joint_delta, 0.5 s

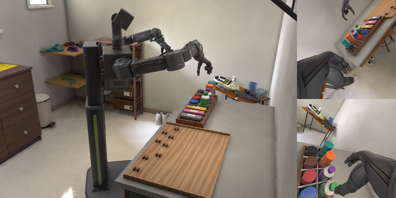R joints 111 39 -99 99 79 -66 50, 578 -107 263, 1 0 -100, 97 26 1, 63, tips 12 1 105, 20 77 105, 5 77 105, -8 34 55, -18 33 50. L joints 141 87 -121 114 -69 71 163, 429 332 273, 0 -1 -100, -71 71 -1, 15, tips 13 -25 105, 20 -53 105, 5 -54 105, -9 -34 55, -18 -33 50. Torso joints 676. Base. Camera -16 -1639 734, 15 92 -37, 99 -16 0

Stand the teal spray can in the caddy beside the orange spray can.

done
